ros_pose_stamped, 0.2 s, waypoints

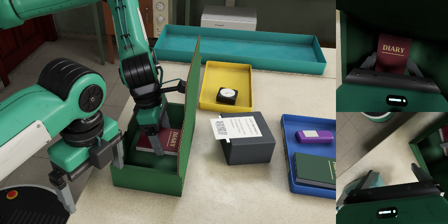R 580 -177 135, 0 0 -100, 42 91 0, 110. L 654 77 19, 26 -1 -97, -1 -100 0, 84. Camera 778 -504 586, -15 77 -63, 98 18 0
right_pose: {position: {x: 0.5801, y: -0.1775, z: 0.1351}, orientation: {x: 0.214, y: 0.977, z: 0.002, w: 0.000}}
right_gripper: {position: 0.1100}
left_pose: {position: {x: 0.6540, y: 0.0770, z: 0.0192}, orientation: {x: 0.991, y: -0.006, z: 0.131, w: 0.003}}
left_gripper: {position: 0.0844}

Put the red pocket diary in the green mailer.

right_pose: {position: {x: 0.5797, y: -0.1771, z: 0.1355}, orientation: {x: 0.213, y: 0.977, z: 0.001, w: 0.000}}
left_pose: {position: {x: 0.6540, y: 0.0767, z: 0.0194}, orientation: {x: 0.991, y: -0.006, z: 0.131, w: 0.003}}
left_gripper: {position: 0.0974}
